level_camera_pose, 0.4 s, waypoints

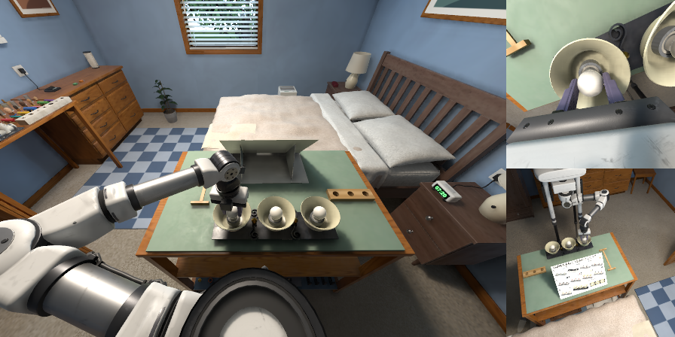R -73 527 313, 0 100 0, 99 0 -16, 44. Base. Head 0 45. Camera 659, 0 71 71, 100 0 0
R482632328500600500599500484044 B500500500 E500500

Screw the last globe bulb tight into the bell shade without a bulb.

R482632328500600500546500411038
